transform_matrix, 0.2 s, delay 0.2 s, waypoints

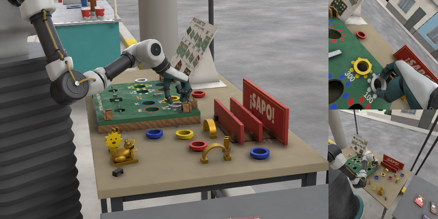R 431 -366 74, 0 0 -100, 97 -25 0, 32, tips 15 23 124, 24 70 125, 6 71 125, -10 40 66, -22 39 59. Base. Camera -687 -1654 600, 60 73 -31, 76 -64 -4
matrix: 0.251 0.968 0.001 0.431 0.968 -0.251 0.001 -0.366 0.001 0.001 -1.000 0.074; gripper: 0.032; thumb: 0.015 0.023 0.124; index: 0.024 0.070 0.125; middle: 0.006 0.071 0.125; ring: -0.010 0.040 0.066; little: -0.022 0.039 0.059
base: 0.000 0.000 0.000

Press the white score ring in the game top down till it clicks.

matrix: 0.253 0.967 -0.003 0.425 0.967 -0.253 -0.001 -0.364 -0.002 -0.002 -1.000 0.052; gripper: 0.031; thumb: 0.015 0.025 0.124; index: 0.024 0.071 0.125; middle: 0.006 0.070 0.125; little: -0.021 0.039 0.060
